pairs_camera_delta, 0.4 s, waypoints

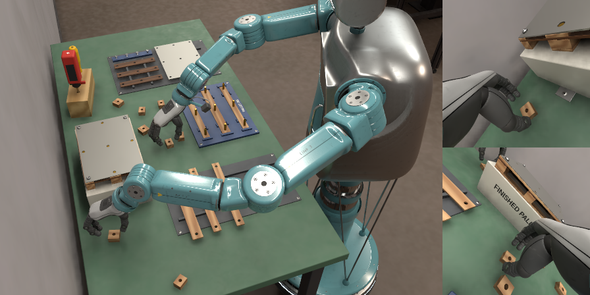R -168 -28 1427, 0 71 70, -91 29 -29, 40, tips 15 20 124, 21 74 126, 4 74 125. L -289 212 1174, 0 71 71, 100 -3 3, 47, tips 15 -16 124, 21 -78 125, 4 -78 125. Base. Camera 1016, 0 -71 -70

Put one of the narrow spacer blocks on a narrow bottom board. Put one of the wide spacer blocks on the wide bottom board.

R: position x=+0 y=+0 z=+0 rotation rx=-0.7 ry=+0.2 rz=-0.2 grip=+1 thumb thumb_x=-1 thumb_y=+0 thumb_z=+0 index index_x=+0 index_y=+1 index_z=+0 middle middle_x=+0 middle_y=-1 middle_z=+0 | L: position x=+0 y=+5 z=+5 rotation rx=+0.0 ry=-0.1 rz=+0.1 grip=+1 thumb thumb_x=+0 thumb_y=+0 thumb_z=+0 index index_x=+0 index_y=+0 index_z=+0 middle middle_x=+0 middle_y=+0 middle_z=+0 | base forward=+0 left=+0 turn_left=+0.0
